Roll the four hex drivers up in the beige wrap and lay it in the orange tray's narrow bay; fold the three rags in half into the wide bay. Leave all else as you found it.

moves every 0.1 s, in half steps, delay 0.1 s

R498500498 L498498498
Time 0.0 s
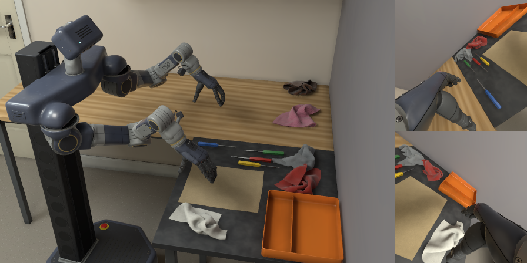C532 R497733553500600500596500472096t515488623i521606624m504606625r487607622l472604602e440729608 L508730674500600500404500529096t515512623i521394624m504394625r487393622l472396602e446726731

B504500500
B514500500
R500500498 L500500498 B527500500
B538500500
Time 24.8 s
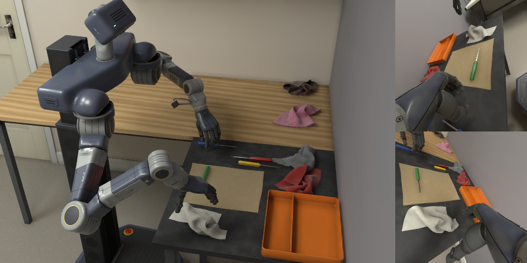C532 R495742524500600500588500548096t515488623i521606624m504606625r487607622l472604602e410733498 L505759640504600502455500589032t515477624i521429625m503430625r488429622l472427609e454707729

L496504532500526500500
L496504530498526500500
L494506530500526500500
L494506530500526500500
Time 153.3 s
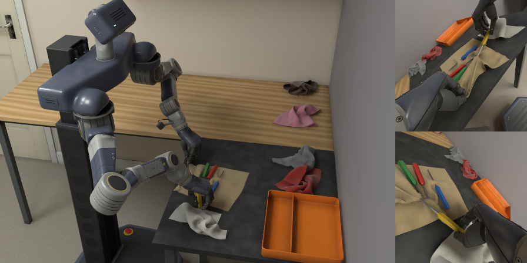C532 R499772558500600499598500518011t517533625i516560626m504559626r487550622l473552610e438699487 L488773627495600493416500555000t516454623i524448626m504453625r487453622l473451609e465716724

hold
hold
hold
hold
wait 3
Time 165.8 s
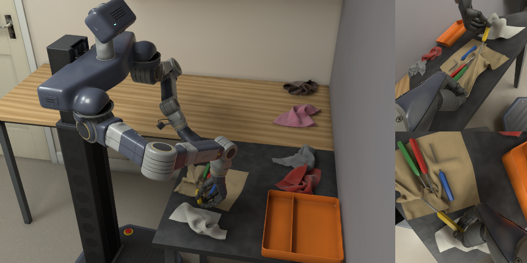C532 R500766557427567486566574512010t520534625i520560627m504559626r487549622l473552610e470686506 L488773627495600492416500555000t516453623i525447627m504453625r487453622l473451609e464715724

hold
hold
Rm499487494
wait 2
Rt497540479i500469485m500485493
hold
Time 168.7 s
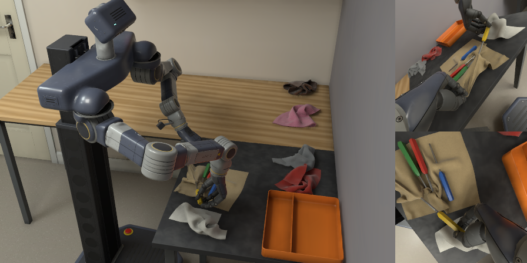C532 R500766557427567486566574512010t519534625i518560627m504559626r487549622l473552610e470686506 L488773627495600492416500555000t516453623i525447627m504453625r487453622l473451609e464715724

R490496521502500472500e485482487
R490496521504500472500e483482485
R491496519506500472500
R491496515506500472500m501484491
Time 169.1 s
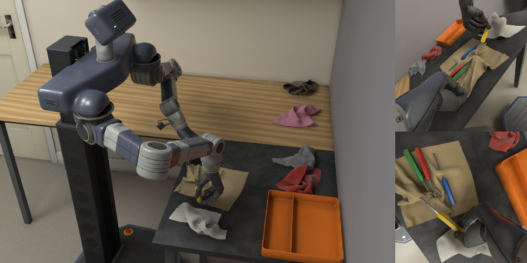C532 R499767561441580487579560514011t517534625i518560627m504559627r487549622l473552610e467683502 L488773627495600493416500555000t516453623i524448626m504453625r487453622l473451609e465716724

R491496513504500472500
R491492513504500472500
R491490511506500472500
R491488511506498472500e477492482
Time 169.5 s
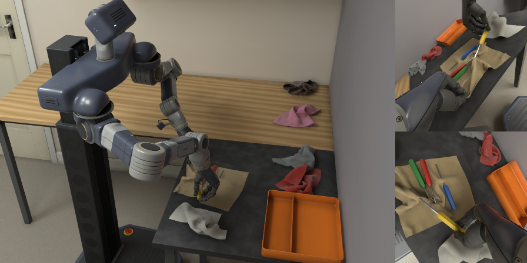C532 R499766564460591490590542516011t517534625i518560627m503560626r487549622l473552610e462681499 L488773627495600493416500555000t516453623i524448626m504453625r487453622l473451609e465716724

R491484509506498472500
R491484507506500472500
R492484505506500472500
R494484504506500472500
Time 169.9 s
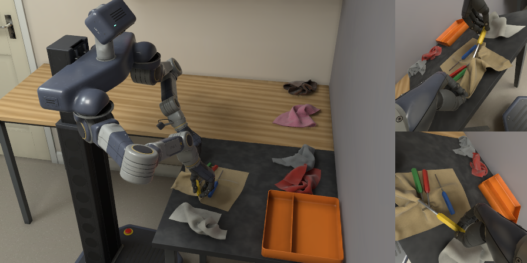C532 R498763566480598494596521518011t516534625i518560627m503560626r487549622l473552610e457681495 L488773627495600493416500555000t516453623i524448626m504453625r487453622l473451609e465715724

R494484502506500474500
R494484500504500476500
R494484500504500476500e469522486 Le502500500
R494484500506500476500e467524487
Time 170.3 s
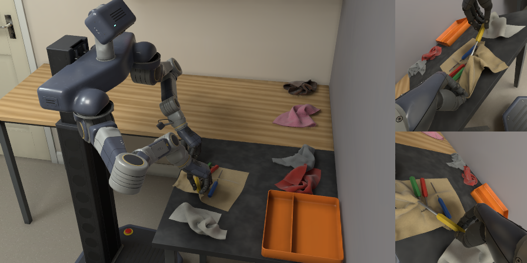C532 R498760567500600498598501518011t516534625i518560627m503560626r487549622l473552610e450686490 L488773627495600493416500555000t516453623i524448626m504453625r487453622l473451609e465715724

R494484500506500478500
R494482500504500478500
R496480500504500478500
R496482500504500480500
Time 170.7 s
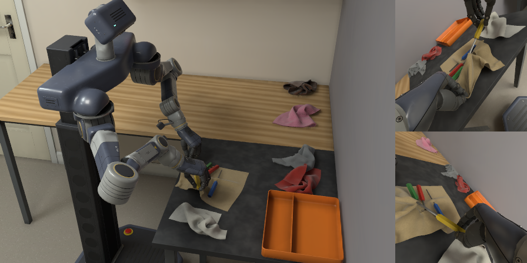C532 R498756567517599501597483518011t516534625i518560627m503560626r487549622l473552610e443692487 L488773627495600493416500555000t516453623i524448626m504453625r487453622l473451609e465715724

R496490500503500488500
hold
hold
R500498500
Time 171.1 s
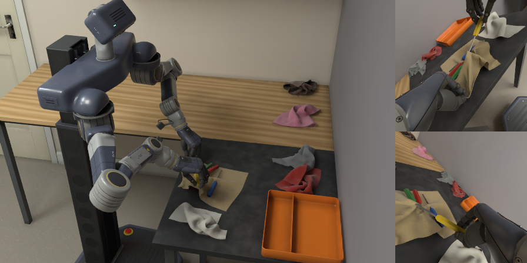C532 R498754567526596503595474518011t515534625i518560627m503560626r487549622l473552610e438696486 L488773627495600493416500555000t516453623i524448626m504453625r487453622l473451609e465715724

Rt501539480i501471487m502482492
hold
hold
Ri499470485m499483492
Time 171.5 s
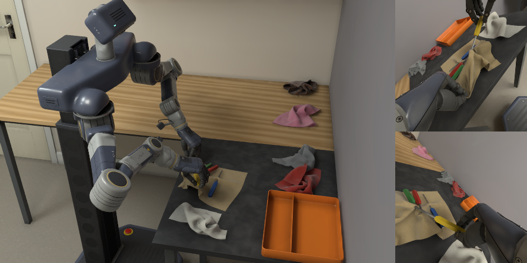C532 R498754567526597503595474518011t515534625i520560627m506561627r487549622l473552610e438696486 L488773627495600493416500555000t516453623i524448626m504453625r487453622l473451609e465715724

hold
Rt503540480
Ri499471486m501481491
hold
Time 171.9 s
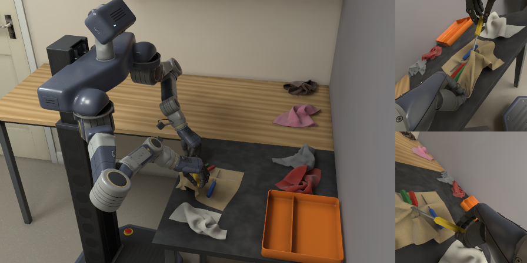C532 R498754567526597503595474518011t514534625i520559627m504561627r487549622l473552610e438696486 L488773627495600493416500555000t516453623i524448626m504453625r487453622l473451609e465715724

hold
hold
hold
Rt505540479
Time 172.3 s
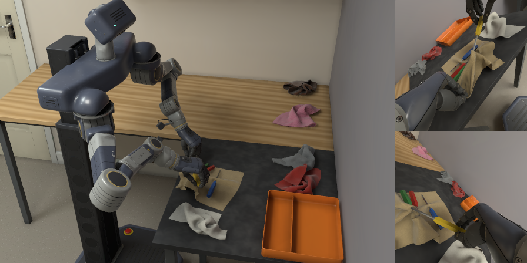C532 R498754567526597503595474518011t514533625i521559627m504561627r487549622l473552610e438696486 L488773627495600493416500555000t516453623i524448626m504453625r487453622l473451609e465715724

hold
hold
hold
hold
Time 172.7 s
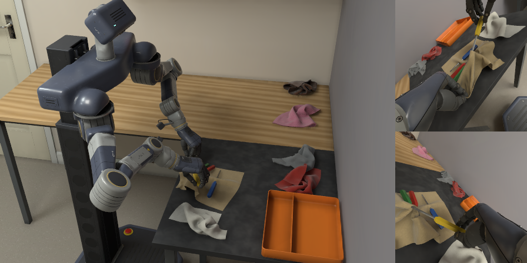C532 R498754567526597503595474518011t515533625i521559627m504561627r487549622l473552610e438696486 L488773627495600493416500555000t516453623i524448626m504453625r487453622l473451609e465715724

hold
Rt506541479m501482491
hold
hold
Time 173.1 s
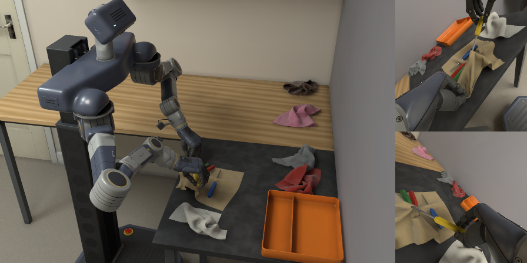C532 R498754567526597503595474518011t515533625i521559627m504561627r487549622l473552610e438696486 L488773627495600493416500555000t516453623i524448626m504453625r487453622l473451609e465715724

Rm500483492
hold
hold
Rt506541479m499484493
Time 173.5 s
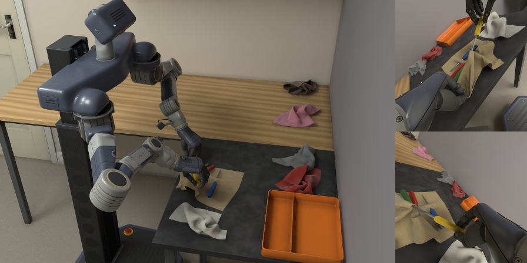C532 R498754567526597503595474518011t516533625i521559627m506560626r487549622l473552610e438696486 L488773627495600493416500555000t516453623i524448626m504453625r487453622l473451609e465715724

hold
hold
hold
hold
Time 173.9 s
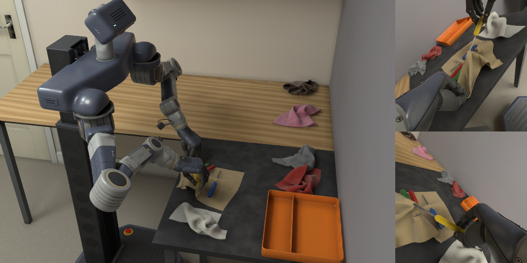C532 R498754567526597503595474518011t517533625i521559627m505560626r487549622l473552610e438696486 L488773627495600493416500555000t516453623i524448626m504453625r487453622l473451609e465715724

hold
hold
hold
hold
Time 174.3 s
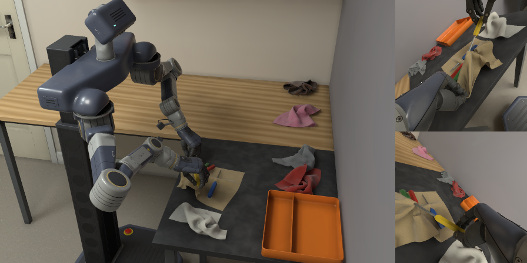C532 R498754567526597503595474518011t518533625i521559627m505560626r487549622l473552610e438695486 L488773627495600493416500555000t516453623i524448626m504453625r487453622l473451609e465715724

hold
hold
hold
hold
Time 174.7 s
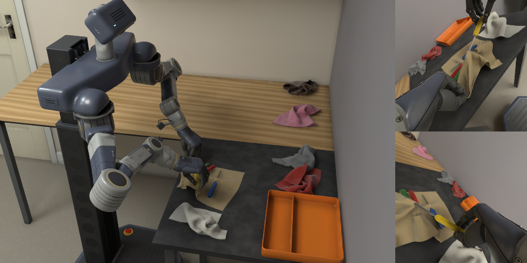C532 R498754567526597503595474518011t518533625i521559627m505560626r487549622l473552610e438695486 L488773627495600493416500555000t516453623i524448626m504453625r487453622l473451609e465715724

hold
hold
hold
Rt506541478m500484492
hold
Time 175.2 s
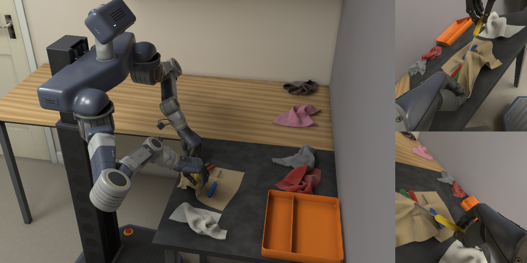C532 R498754567526597503595474518011t518533625i521559627m505560626r487549622l473552610e438695486 L488773627495600493416500555000t516453623i524448626m504453625r487453622l473451609e465715724

hold
hold
hold
hold
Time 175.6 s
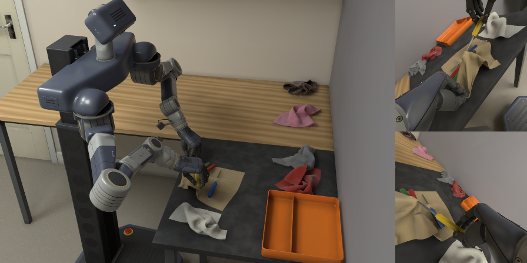C532 R498754567526597503595474518011t519533625i521559627m504559626r487549622l473552610e438695486 L488773627495600493416500555000t516453623i524448626m504453625r487453622l473451609e465715724

hold
hold
hold
hold
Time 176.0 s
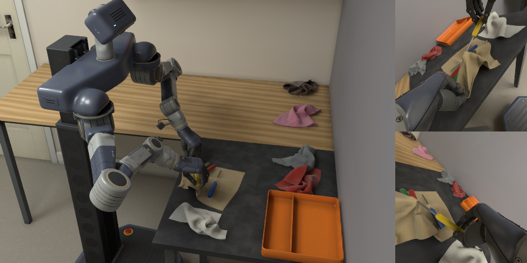C532 R498754567526597503595474518011t519533625i521559627m504559626r487549622l473552610e438695486 L488773627495600493416500555000t516453623i524448626m504453625r487453622l473451609e465715724

hold
hold
hold
hold
